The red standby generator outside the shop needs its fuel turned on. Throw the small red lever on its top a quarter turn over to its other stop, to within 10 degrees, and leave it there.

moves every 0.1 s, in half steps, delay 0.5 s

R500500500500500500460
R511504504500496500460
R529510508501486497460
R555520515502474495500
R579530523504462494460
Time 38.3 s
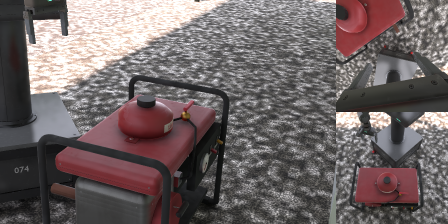C523 R412591591507600499436503423110e395440629

R599538528504452491460
R608540531504448489460
R608540531503448487468
R608540532502448486500
R608540531502448486500
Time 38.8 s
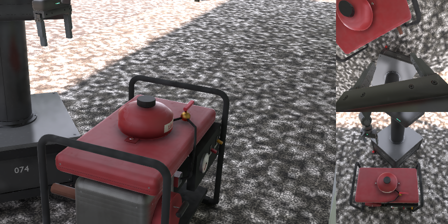C523 R421594593510600501450506414083e398444626

R608540531501448484500
R608542531499448485500
R605542530498450483500
R606544532498450483500
R605544530497450481500e531572464
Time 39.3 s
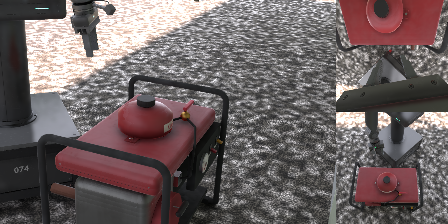C523 R448605601517598509494511401042e408455618

R606546532497450481500
R603546531496450479500
R602550533494450479500
R601552532494452479500
R599554532494452479500
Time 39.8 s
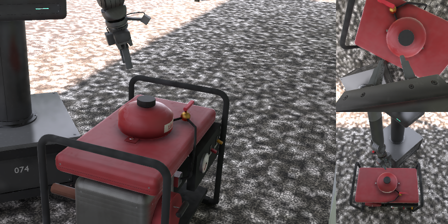C523 R476616609524596517539507408042e418471611

R595558532493452477500
R586560533493456477500
R574560530494460479500
R553550525494470483500
R533540517495478487500
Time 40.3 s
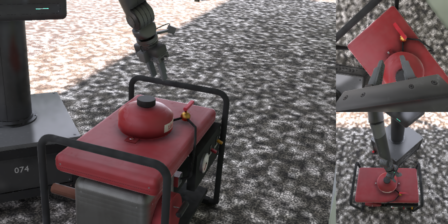C523 R502628617531592525575493434042e427493607

R515524508498488492500
R505510502
R501500502499500498500
hold
hold
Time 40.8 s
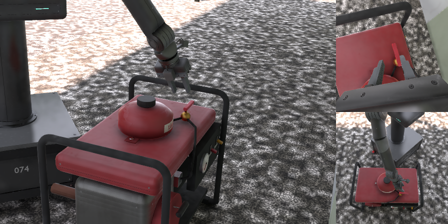C523 R518641624536588531589477461042e433514606

R509512504
R519528511
R526542516502498499500
R529548517501498497500
R527548518
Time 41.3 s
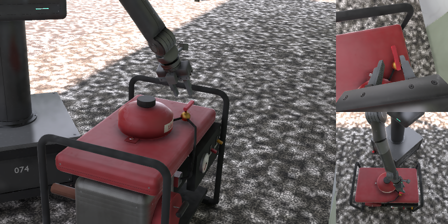C523 R519643624537587531589475462042e433516606

R522540518501500497460
R513526509502500499460
R507514505500500500460
hold
R502500499
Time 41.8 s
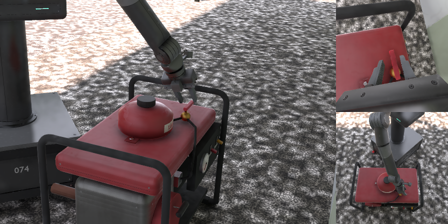C523 R525653628538587532589475463042e437528610

R503500496500506500464
R504500495500514500500
R509500495500524500500
R515500490499534498500
R520498487499542498500
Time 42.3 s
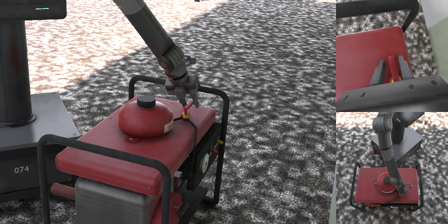C523 R527656629538587532589475463026e438532612

R525498483498546496500
R528498479497548495500
R528498477497550495500
R527498473497550495500
R524498472495548496500
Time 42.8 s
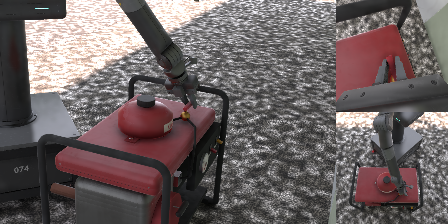C523 R528657628542587525582476448019e440529615

R523498470495548496500
R520498469494550496500
R519498466494550496500
R516498465494548496500
R515498463494548496500
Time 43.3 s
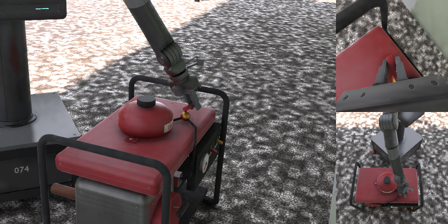C523 R532657625548587511559477423019e444526622

R512498462494550496500
R510498461492550497500
R507498461492548497500
R504498460493548499500
R502500459493548499500
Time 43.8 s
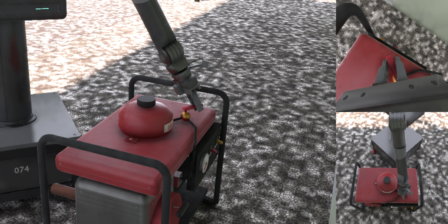C523 R534657621548588494530478407020e450524635

R499498458493548499500
R497498459493548499500
R493498461491548500500
R492498462491548500500
R488498463492546502500
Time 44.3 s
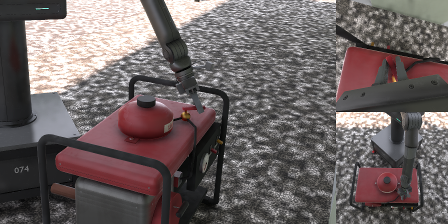C523 R535657617543588478496478403020e455527659

R484500463492542502500
R481500463492536502500e474590547
R484500472494528501500e468600548
R487500480e474578533
Re486540512
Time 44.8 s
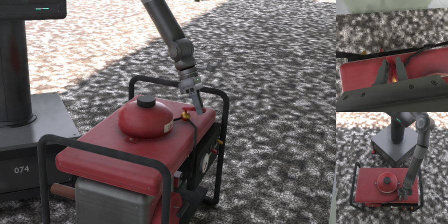C523 R534657612533588464463477410021e454542681

hold
hold
R483502475495512503500e481552507
R484502477496512502500e469582514
R485502479e473566509
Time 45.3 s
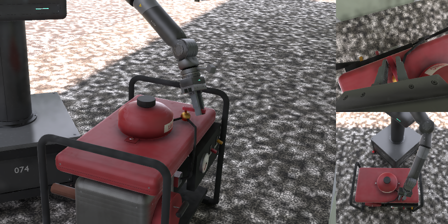C523 R534656610527587459450476416021e450557689

Re490526498
hold
hold
R486502480496508502521
hold
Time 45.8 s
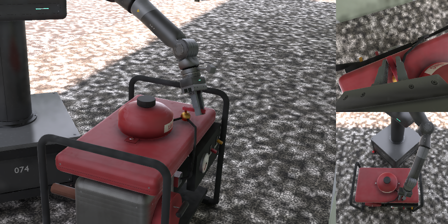C523 R534656609527587459449477418021e446566692

hold
hold
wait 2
R496498500498502501527
R494484505e505480515
R491466513e510458529
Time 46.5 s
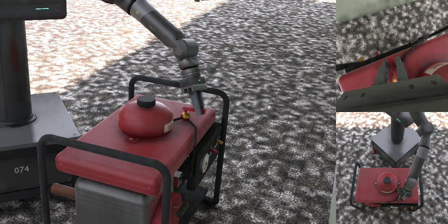C523 R533656609526587458448476418029e446566692

R489446522
R486430530
R486422530
R486424525
R489438519e495464538
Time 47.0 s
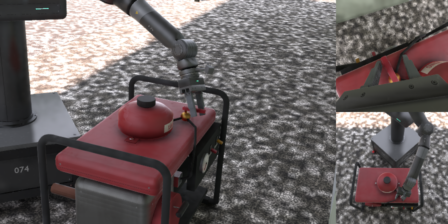C523 R531655608525587456446475419064e447562694

R493456513
R496478506
hold
R500500500
hold
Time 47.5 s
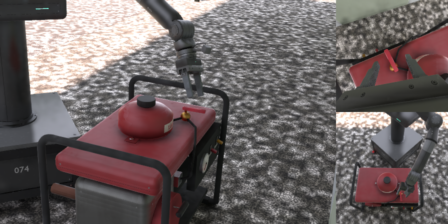C523 R528638614525587457446475419069e447549707

hold
hold
hold
hold
hold
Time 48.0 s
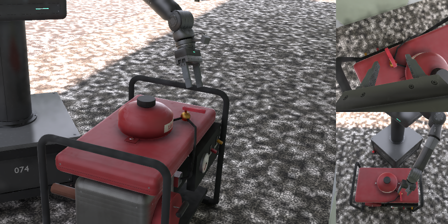C523 R527634616525587457446475419069e447547708

hold
hold
hold
hold
hold
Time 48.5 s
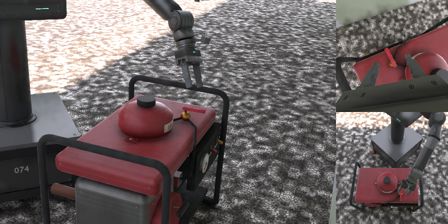C523 R527634616525587457446475419069e447547708

done
